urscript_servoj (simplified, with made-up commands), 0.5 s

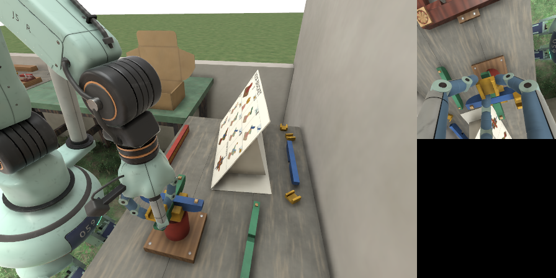R joints 10 -2 121 2 51 -143, 343 -59 175, 1 -1 -100, -67 74 -1, 34, tips 0 -25 146, 22 12 146, -22 12 146. Torso joints 204. Base. Camera 513 -277 527, -22 79 -57, 97 25 -3
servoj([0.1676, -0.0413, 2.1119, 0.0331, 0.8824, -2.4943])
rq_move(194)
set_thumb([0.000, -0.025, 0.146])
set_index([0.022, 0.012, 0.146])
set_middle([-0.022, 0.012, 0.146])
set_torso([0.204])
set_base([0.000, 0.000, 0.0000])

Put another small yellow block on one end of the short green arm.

servoj([0.1688, -0.0320, 2.1114, 0.0438, 0.8733, -2.5168])
rq_move(221)
set_thumb([0.000, -0.018, 0.143])
set_index([0.015, 0.006, 0.143])
set_middle([-0.014, 0.005, 0.142])
